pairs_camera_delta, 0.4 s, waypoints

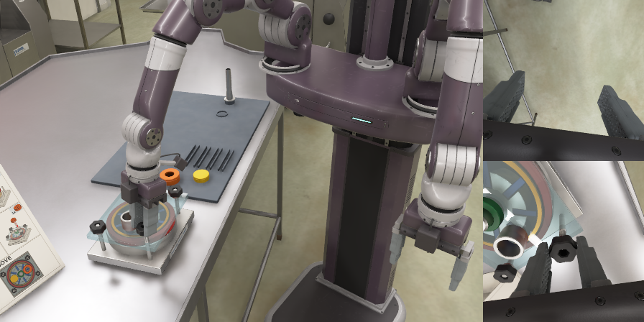R -212 140 1042, -8 89 45, 74 36 -57, 34. L 321 186 839, 3 82 57, 79 32 -52, 94. Base. Camera 1630, -3 -83 -56

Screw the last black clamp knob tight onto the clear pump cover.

R: position x=+0 y=+8 z=+6 rotation rx=+0.0 ry=+0.0 rz=+0.1 grip=-34 | L: position x=+0 y=+0 z=+0 rotation rx=-0.1 ry=+0.0 rz=+0.0 | base forward=+0 left=+0 turn_left=+0.0
